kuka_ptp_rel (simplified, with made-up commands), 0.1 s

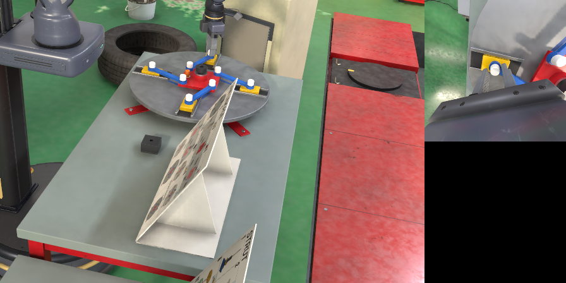R joints -31 58 72 0 49 0, 518 272 94, 0 0 -100, 51 -86 0, 30. Torso joints 585. Base. Camera 840 -1650 1011, -12 82 -56, 97 21 9

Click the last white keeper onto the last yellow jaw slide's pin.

PTP_REL {A1 -0.07, A2 -0.54, A3 0.05, A4 0.01, A5 0.50, A6 0.06}
